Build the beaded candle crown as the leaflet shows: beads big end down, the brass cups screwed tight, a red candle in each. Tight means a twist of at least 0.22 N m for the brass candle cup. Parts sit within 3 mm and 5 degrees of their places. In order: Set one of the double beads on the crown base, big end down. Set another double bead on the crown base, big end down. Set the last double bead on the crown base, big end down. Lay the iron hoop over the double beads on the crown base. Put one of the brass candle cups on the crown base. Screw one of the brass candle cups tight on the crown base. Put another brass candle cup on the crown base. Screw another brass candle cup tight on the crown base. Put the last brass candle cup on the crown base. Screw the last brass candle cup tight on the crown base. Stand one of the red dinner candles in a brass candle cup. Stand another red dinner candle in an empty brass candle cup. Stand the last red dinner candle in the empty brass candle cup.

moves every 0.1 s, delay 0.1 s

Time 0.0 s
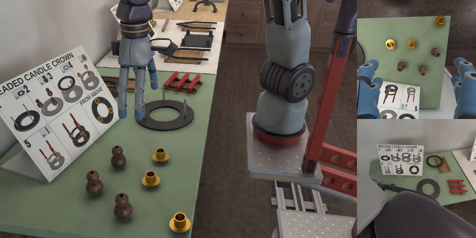C531 R476584422500600500483500401126t518426647i518574647m482574647r482426647e555497468

hold
B500496502
B500486508
B500471517
B500457525
B499446531
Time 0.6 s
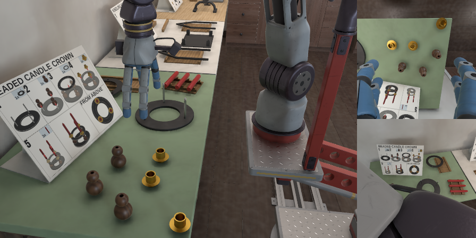C531 R480584425500600500487500401126t518426647i518574647m482574647r482426647e557497474

B497439535
B496436537
B495436537
B493441535
B492449531
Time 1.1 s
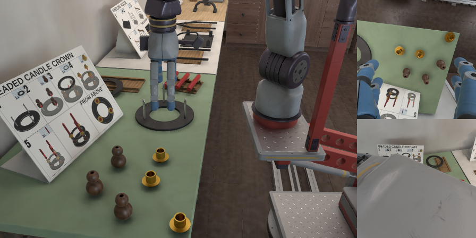C531 R492584433500600500499500400126t518426647i518574647m482574647r482426647e562497489

B493460524
B495473516
hold
hold
hold
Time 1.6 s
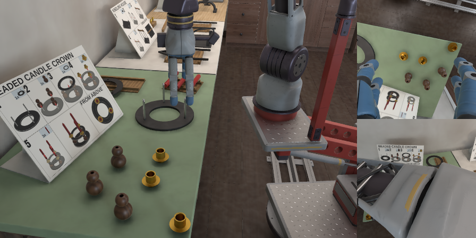C531 R500584438500600500505500400126t518426647i518574647m482574647r482426647e567497500

R491508503t500503500i500497500m500497500r500503500 B500499500
R480517505t500506500i500494500m500494500r500506500
R469526508500499500500t500509500i500491500m500491500r500509500
R464530508500497500500t500510500i500490500m500490500r500510500
R460533510500493500500t500509500i500490500m500490500r500510500
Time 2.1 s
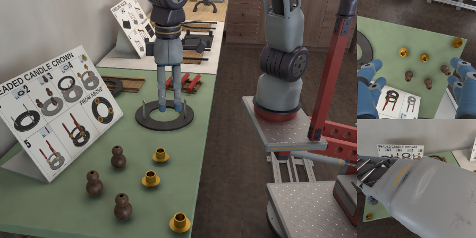C531 R489593440501600500507500400111t518436647i518563647m482563647r482437647e559500496

R460533509500489501500t500507500i500490500m500490500r500510500
R460533510500486501500t500505500i500489500m500489500r500510500
R460534509500484501500t500505500i500489500m500489500r500511500
R462536510500484501500t500506500i500489500m500489500r500511500
R463536509500485501500t500508500i500496500m500496500r500504500
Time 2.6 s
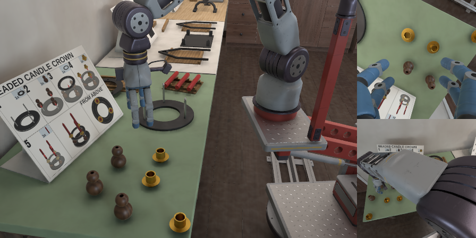C531 R469611445501600500530500405084t518447647i518547647m482547647r482453647e541509491

R464537509500486501500t500508500i500496500m500496500r500504500
R466537508500487501500t500508500i500497500m500497500r500504500
R474531506500491501500i500485499m500485499r500514499
R483523504500496500500t500497500i500499500m500499500r500500499
R492512502t500499500i500502500m500502500r500498500
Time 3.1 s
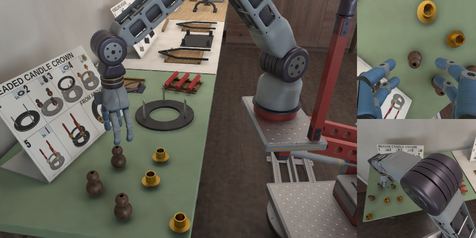C531 R455626449500600500547500412064t518457647i518537647m482537647r482462647e529518488

Rt500503500i500501500m500501500r500500499
R500500500500500501500t500504500i500502500m500502500r500499501
Rr500499501
Rr500498501
R500502500t500501500i500498500m500498500r500502500
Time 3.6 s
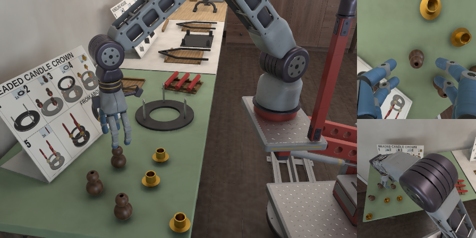C531 R454628449500600500547500412067t518458647i518541647m482541647r482458647e527520488

R499510500t500505500i500495500m500495500r500504500
R499519500r500505500
R499529500t500505500i500495500m500495500r500505500
R500534500t500505500i500495500m500495500r500505500
R500537500t500505500i500495500m500495500r500505500
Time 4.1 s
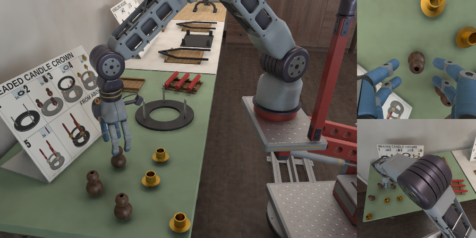C531 R453637449500600500547500412056t518464647i518536647m482536647r482464647e524522487

R500533500t500506500i500495500m500495500r500506500
R499527500t500506500i500494500m500494500r500506500
R500519500t500506499i500494499m500494499r500506499
R500510500t500506499i500494499m500494499r500506499
Rt500506500i500495500m500495500r500506500
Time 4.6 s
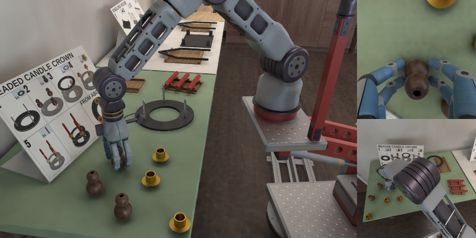C531 R453651449500600500547500412037t518474646i518527646m482527646r482473647e518529484

Ri500496500m500496500r500505500
R500500500t500499500i500501500m500496500r500505500
R500499500t500503499i500496499m500496499r500504499
R500490500t500509497i500488497m500489497r500511497
R501480504t500511497i500484496m500486496r500514495
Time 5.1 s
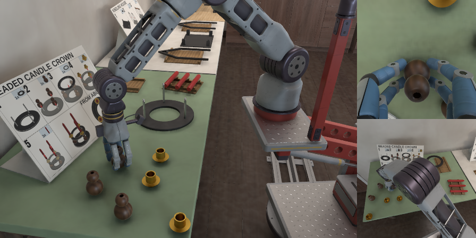C531 R453650449500600500547500412030t519478646i518524646m482523646r482478647e519529484

R503476518i500486496m500487496
R506478534
R508480544
R509482545
R508485540500503499500
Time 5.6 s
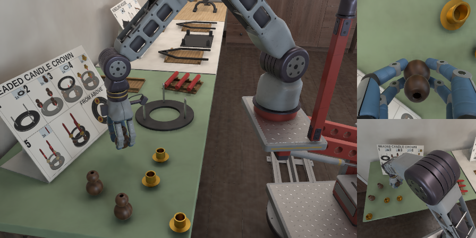C531 R456640463500600500547500412028t519479646i518523646m482521646r482479646e524521492

R506488533500505499500
R504493520
R501497508501501500500
hold
hold
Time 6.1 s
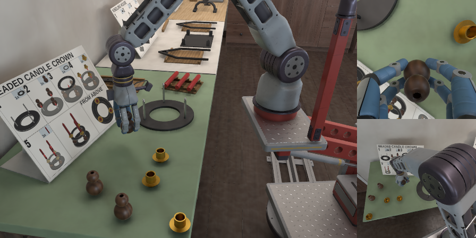C531 R458636474500600500543500410028t519479646i518523646m482521646r482479646e528515499

R503494514500504500500
R505489530500509500500
R507483542500513500500
R507484545500514500500
R506482547500514500500
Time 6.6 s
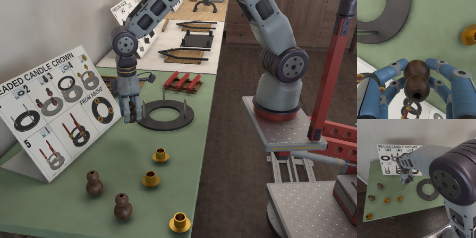C531 R460630489500600500529500404028t519479646i518523646m482521646r482479646e533510507

R505483548500514500500
R504483547501512500500
R505485545501510500500
R503488536t500509497i500485495r500514496
R503491526t500508497i500486495r500512496
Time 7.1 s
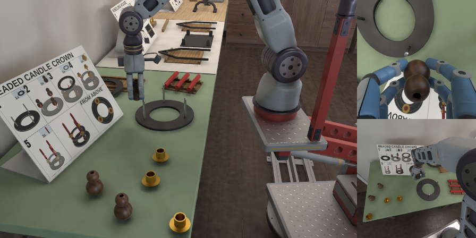C531 R462623511500600500510500401028t519479646i518523646m482521646r482479646e539505517

R502495513
Ri500487496r500513496
hold
R500500500500501500500
hold
hold
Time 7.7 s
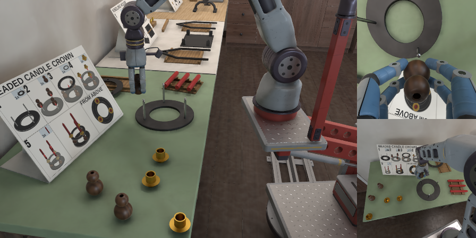C531 R463621515500600500510500400028t519479646i518523646m482521646r482479646e540504519

R507507498500500499500
R513513497
R512515497
R507513499
R503512500
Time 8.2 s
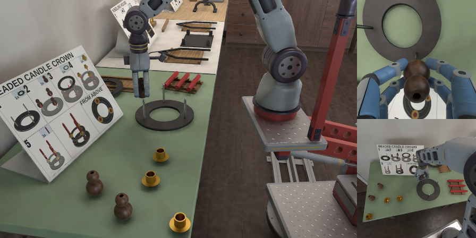C531 R467626514500600500510500400028t519479646i518523646m482521646r482479646e540505518

R501513500499500500500
R500520500
R500529500
R500535499
R500535499t499508498i501486496m501488496r501514496
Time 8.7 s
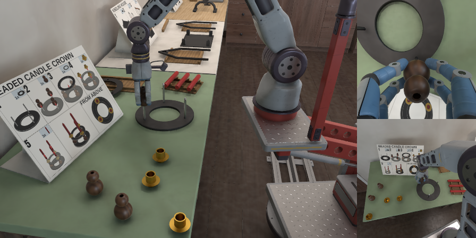C531 R467637514501600499510499400028t519479646i518523646m482521646r482479646e533509518

R500531499t499510497i501484495m501486495r501516495
R500525500t499511496i501482493m501484494r501518493
R500514500t499512496i501481493m501483494r501519493
R500505500i501482493m501483494r501519493
Rt499508498i501488496m501489497r501512496
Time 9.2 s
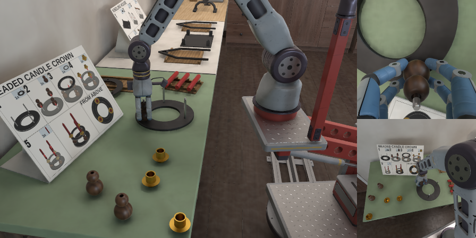C531 R467649514501600499510499400027t519479646i518522646m482521646r482479646e527513518

Ri501488496m501490497r501512496
Rt500506498i501491497m501492498r501509497
Rt500502499i500497499m500497499r500503499
R500498500t500500499i500499500m500500499r500501500
R500497500i500501500m500501500r500500499
R500494500t500499500r500499500
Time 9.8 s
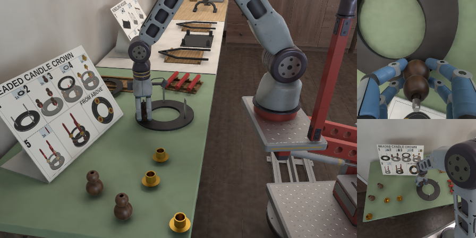C531 R467648514501600499510499400030t519477646i518523646m482522646r482477646e527513518

R500485500i500501500m500501500
R500473500500499500500t500497500i500502500m500502500r500497500
R500459500500496500500t500493500i500507500m500507500r500493500
R499450499500492500500t500490500i500510500m500511500r500490500
R497446494500485500500t500489500i500512500m500512500r500489500
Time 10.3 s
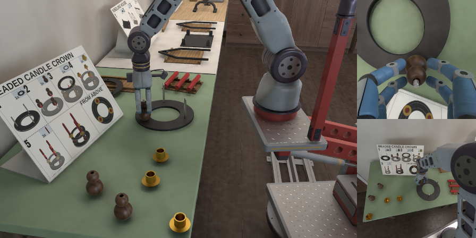C531 R467638514501600499512499401037t519473646i518527646m482526646r482474646e533508518

R495451486501477500500t500489500i500512500m500512500r500489500
R491464471501472500500r500491500
R488479457500472499500
R486490449500473499500
R485494447500476500500
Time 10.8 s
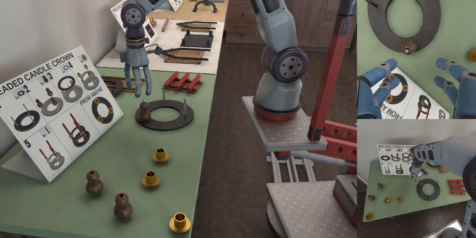C531 R463617500501600500553500415067t519459646i518542646m482541646r482459646e541504512

R485498447500484500500
R485501447500492500500
R485503447
R485504447
R485506447
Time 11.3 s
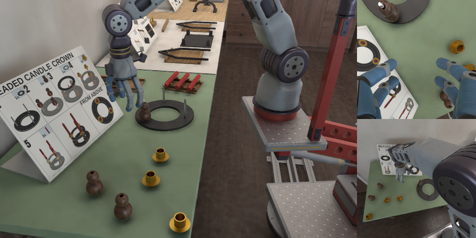C531 R456616473501600501569500427067t519459646i518542646m482541646r482458646e533511500

R485507447499500501500
R485509447
R485510448
R485511448
R486512449
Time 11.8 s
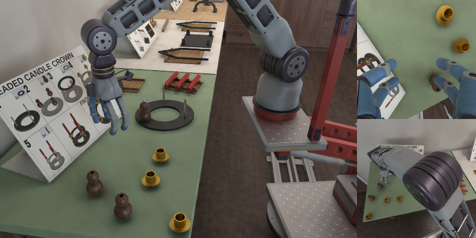C531 R448621446500600501569500427067t519459646i518542646m482541646r482458646e524523485

R486514449
R486516451
R488515460
R492512471
R495506485
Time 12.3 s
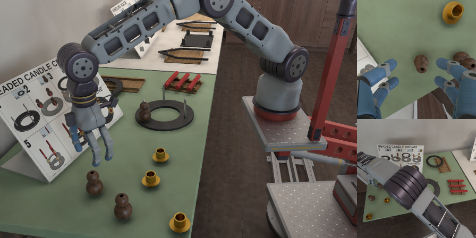C531 R442628423500600501569500427067t519459646i518542646m482541646r482458646e516539472

R499503494
hold
hold
hold
R500509500t499502500i500498500m500498500r500502500
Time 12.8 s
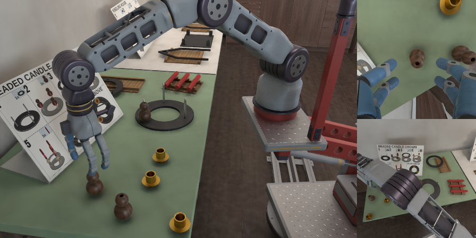C531 R441629420500600500569500427067t519459646i518542646m482541646r482458646e516540471

R500519500t499505500i500495500m500495500r500505500
R501530500
R501533500t500505500i500495500m500495500r500505500
R500535499t500505500i500495500m500495500r500505500
R500533499t500505500i500495500m500495500r500505500
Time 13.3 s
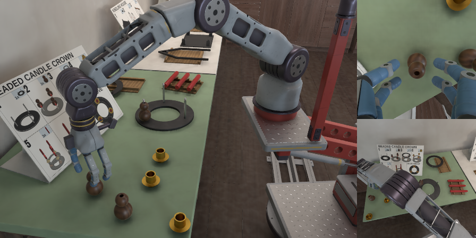C531 R441641420500600500569500427056t518465646i518537646m482536646r482464646e514543470

R500527500t500504500i500495500m500496500r500505500
R500520501t500504500i500495500m500496500r500505500
R500510500t500504500i500495500m500496500r500505500
Rt500504500i500495500m500496500r500505500
Rt500504500i500495500m500496500r500505500
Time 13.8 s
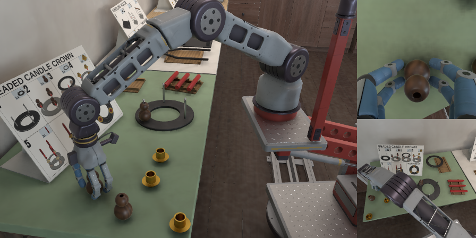C531 R441651420500600500569500427040t518472646i518529646m482529646r482472646e512549468

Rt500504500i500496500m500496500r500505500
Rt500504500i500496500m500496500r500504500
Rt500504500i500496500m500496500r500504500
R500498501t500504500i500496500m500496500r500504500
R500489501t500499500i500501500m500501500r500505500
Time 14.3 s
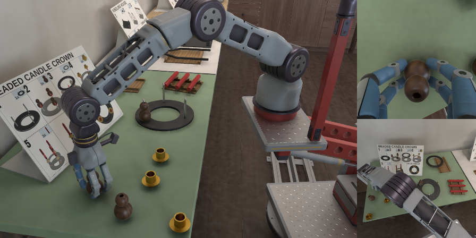C531 R441651420500600500569500427031t518477646i518524647m482524646r482477646e512549468

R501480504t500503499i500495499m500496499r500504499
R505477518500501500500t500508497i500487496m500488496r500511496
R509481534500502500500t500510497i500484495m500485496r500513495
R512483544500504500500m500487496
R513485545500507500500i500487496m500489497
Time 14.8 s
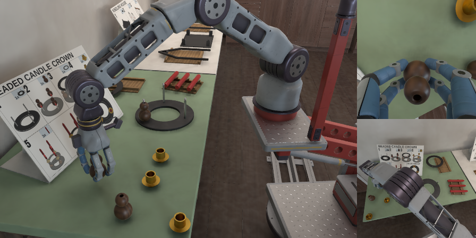C531 R444642432500600500566500425027t519479646i518522646m482522646r482480646e516536476

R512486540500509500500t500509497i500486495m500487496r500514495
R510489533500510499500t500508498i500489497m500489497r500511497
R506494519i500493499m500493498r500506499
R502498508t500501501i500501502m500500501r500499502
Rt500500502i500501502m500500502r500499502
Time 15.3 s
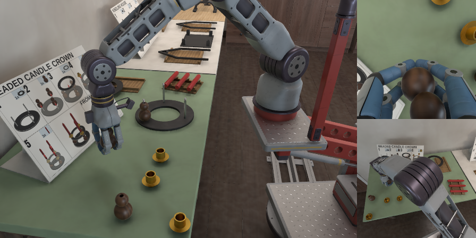C531 R448637445500600500557500418000t518491643i518506642m482508642r482494642e520527484

Rt500501501i500500501m500498501r500501501
R500500501m500498500
R503497513t500503500i500498500m500497500r500502500
R507493528499500501500i500497499m500496499r500503499
R510489541497501501500t500503499i500496499m500495498r500504499
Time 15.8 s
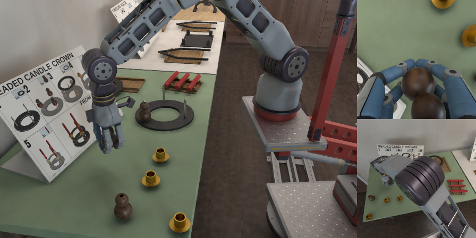C531 R449637449500600500557500418000t518492645i518506644m482508644r482494644e521526485

R511488546497500501500t500505498i500495498m500493497r500505498
R512487550497500500500i500495499m500494498
R513487550498502500500i500495498m500493497r500506498
R513488550497512499500i500494497m500492497
R513489549497523499500t500506498i500493497m500491497r500508497
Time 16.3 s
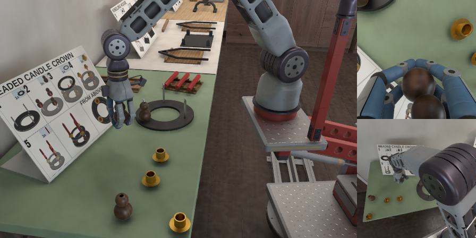C531 R456630475499600494552495415000t518492645i518505643m482508644r482495644e530513502

R514489550497534498500i500493497m500491496
R515490550497540497500t500507498i500492497m500490496r500509496
R515492550497541497500t500507497i500491496m500489495r500510496
R515494550497536498500t500509496i500489495m500487494r500511495
R516495550497523500500t500510495i500487494m500485493r500513493
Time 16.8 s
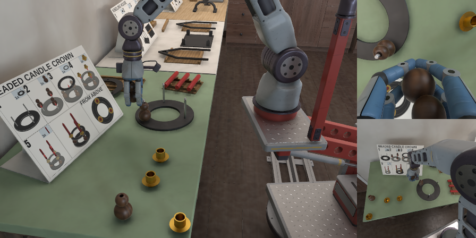C531 R463625500497599489490489401000t518493645i518505644m482508644r482496644e539505516

R517497551498510501500
R517498550498502502500t500511495i500487494m500484493r500513493
R516499550498500503500
R516500550498500503500
R517500550499500503500i500486493r500514493
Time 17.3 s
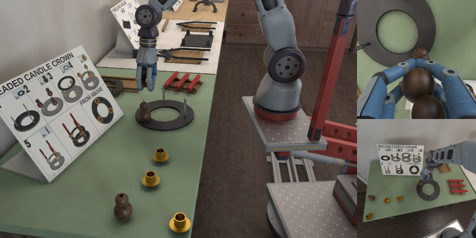C531 R471624526492598485482483403000t519494645i518505644m482507645r482496644e547501527

R516500550499501503500
R515498549498501503500
R512498540
R509498528
R504499514
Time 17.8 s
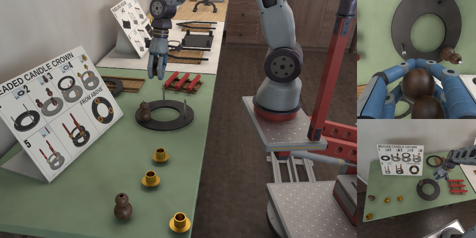C531 R477624546488598482482480404000t519493645i518504644m482507645r482496644e552500534

hold
R500500500500500500500
hold
hold
R508505498499500503500
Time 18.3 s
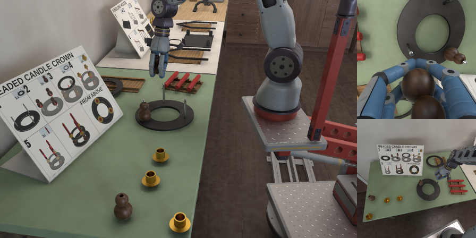C531 R478624548488598482482480404000t519494645i518504644m482507645r482496644e552500535

R514510496499500507500m500484492
R515515496499500507500
R510518498499500505500
R505519499
R502516500500500501500
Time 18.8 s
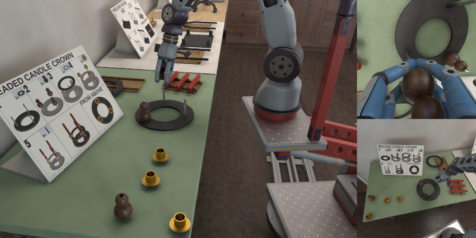C531 R483631547479596480483476404000t519494645i518504644m482507645r482496644e553500536

R501512500
R500510500
R500509500
R500508500
hold
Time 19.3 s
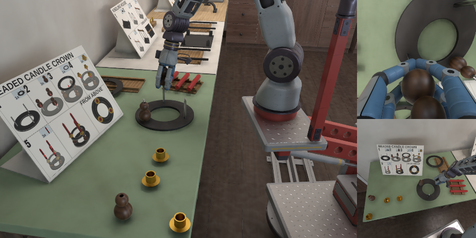C531 R483637547479596480483477404000t519494645i518504644m482507645r482496644e550501538

R500502499t500507497i500492496m500490495r500508496
hold
R500500500t500505498i500495498m500493497r500506498
R500501500t500503499i500497499m500496499r500503499
R500507500502500498500t500501500i500499500m500499500r500501500
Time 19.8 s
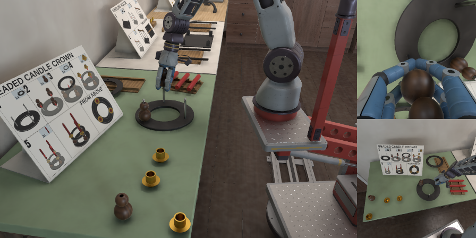C531 R483637547479596480484477404000t519493645i518505644m482507645r482495645e549502538

R500514500505500495500t500500499i500500499m500500499r500500499
R500517500507500493500t500500499i500500499m500500499r500500499
R500518500508500492500t500499499i500500499m500500499r500500499
R500517500508500491500t500499500i500501500m500501500r500499500
R500516500508500490500t500497500i500503500m500503500r500497500
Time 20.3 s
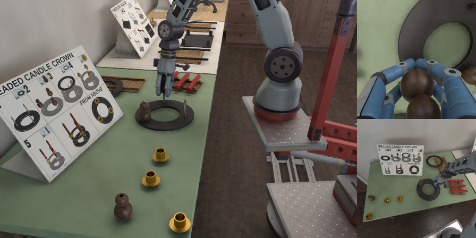C531 R484644547489599490482488402000t519491645i518506644m482509645r482494644e543504537

R500514501508500492500t500493501i500508501m500507501r500492501
R500511501506500494500t500489501i500512502m500511501r500488502
R500506500504500496500t500488501i500515502m500513501r500485502
Rt500488501i500515502m500514501r500482501
R500500500t500489500i500514501m500513501r500485500
